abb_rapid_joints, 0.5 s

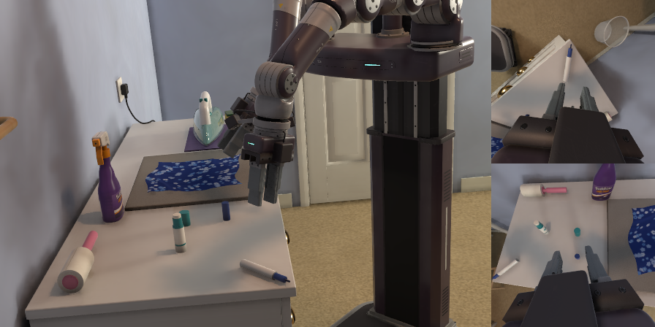R joints -27 13 88 45 -78 35 126, 514 -96 180, 57 -34 -75, -51 -86 0, 46. L joints -2 78 -1 47 4 45 87, 672 159 164, 21 -6 -98, 98 -2 21, 32. Torso joints 881. Camera 1481 937 608, -67 -67 -32, -69 72 -8
T_ROB_R: MoveAbsJ [-27.3,13.3,87.7,45.4,-78.0,35.0,125.8], vmax, fine, tool0;
T_ROB_R: g_MoveTo 46.2;
T_ROB_L: MoveAbsJ [-1.7,77.8,-1.4,46.5,4.5,44.9,87.3], vmax, fine, tool0;
T_ROB_L: g_MoveTo 32.3;
Set_torso [880.8];

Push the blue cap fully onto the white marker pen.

T_ROB_R: MoveAbsJ [-27.3,13.8,86.7,46.2,-78.4,34.9,126.2], vmax, fine, tool0;
T_ROB_L: MoveAbsJ [-1.7,77.7,-1.0,46.2,4.5,44.9,87.3], vmax, fine, tool0;
Set_torso [863.3];
